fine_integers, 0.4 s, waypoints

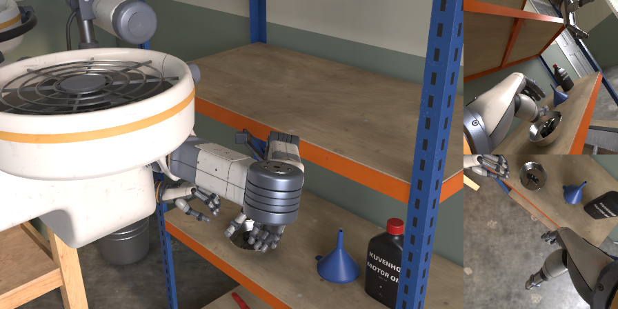R 208 -227 847, -68 13 -72, 73 18 -66, 96, tips 15 -12 123, 21 106 124, 4 106 125, -13 107 122, -28 104 102. L 335 52 713, 39 -65 -65, -40 52 -75, 18, tips 15 -30 124, 21 -63 125, 4 -63 125, -12 -64 122, -27 -67 109. Camera -421 -962 1529, 57 69 -45, 76 -65 -4
20819,-22671,84666,-16075,-18368,4971,9600,1494,-1203,12306,2111,10566,12424,395,10634,12532,-1254,10670,12162,-2812,10438,10222,33466,5167,71258,-8108,25697,-12008,1833,1475,-3013,12426,2097,-6343,12529,409,-6349,12524,-1243,-6437,12173,-2731,-6659,10917

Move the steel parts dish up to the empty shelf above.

20808,-22659,84643,-16072,-18365,4968,9600,1492,-1200,12307,2112,10562,12425,393,10631,12533,-1256,10666,12164,-2813,10435,10223,38723,5017,62282,-9143,25876,-11901,1856,1476,-2984,12433,2095,-6361,12533,411,-6366,12531,-1245,-6433,12176,-2726,-6687,10911
